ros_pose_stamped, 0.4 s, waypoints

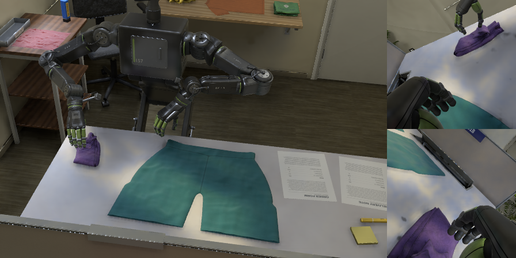R 416 -215 795, 22 11 -97, 89 39 25, 50, tips 15 14 124, 21 80 125, 4 79 125, -12 80 122, -27 82 109. L 360 140 885, 0 1 -100, -58 81 0, 49, tips 15 -15 124, 21 -79 125, 4 -79 125, -12 -79 122, -27 -81 110. Base. Camera 1849 489 2027, -79 -12 -60, -19 98 4
right_pose: {position: {x: 0.4156, y: -0.2151, z: 0.7949}, orientation: {x: 0.541, y: 0.832, z: 0.108, w: 0.064}}
right_gripper: {position: 0.0504}
right_thumb: {thumb_x: 0.0152, thumb_y: 0.0142, thumb_z: 0.1242}
right_index: {index_x: 0.0206, index_y: 0.0799, index_z: 0.1250}
right_middle: {middle_x: 0.0041, middle_y: 0.0793, middle_z: 0.1253}
right_ring: {ring_x: -0.0121, ring_y: 0.0802, ring_z: 0.1218}
right_little: {little_x: -0.0274, little_y: 0.0816, little_z: 0.1090}
left_pose: {position: {x: 0.3597, y: 0.1403, z: 0.8852}, orientation: {x: -0.306, y: 0.952, z: 0.002, w: 0.003}}
left_gripper: {position: 0.0494}
left_thumb: {thumb_x: 0.0152, thumb_y: -0.0147, thumb_z: 0.1244}
left_index: {index_x: 0.0212, index_y: -0.0792, index_z: 0.1252}
left_middle: {middle_x: 0.0042, middle_y: -0.0789, middle_z: 0.1250}
left_ring: {ring_x: -0.0123, ring_y: -0.0789, ring_z: 0.1217}
left_little: {little_x: -0.0274, little_y: -0.0807, little_z: 0.1097}
base: {forward: 0.0000, left: 0.0000, turn_left: 0.000}

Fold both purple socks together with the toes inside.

right_pose: {position: {x: 0.4316, y: -0.2096, z: 0.8133}, orientation: {x: 0.566, y: 0.818, z: 0.090, w: 0.054}}
right_gripper: {position: 0.0502}
right_thumb: {thumb_x: 0.0151, thumb_y: 0.0144, thumb_z: 0.1242}
right_index: {index_x: 0.0204, index_y: 0.0805, index_z: 0.1251}
right_middle: {middle_x: 0.0044, middle_y: 0.0797, middle_z: 0.1247}
right_little: {little_x: -0.0279, little_y: 0.0823, little_z: 0.1097}
left_thumb: {thumb_x: 0.0152, thumb_y: -0.0141, thumb_z: 0.1245}
left_index: {index_x: 0.0213, index_y: -0.0791, index_z: 0.1253}
left_middle: {middle_x: 0.0042, middle_y: -0.0788, middle_z: 0.1250}
left_ring: {ring_x: -0.0123, ring_y: -0.0791, ring_z: 0.1217}
left_little: {little_x: -0.0279, little_y: -0.0802, little_z: 0.1096}
base: {forward: -0.0001, left: -0.0002, turn_left: 0.000}
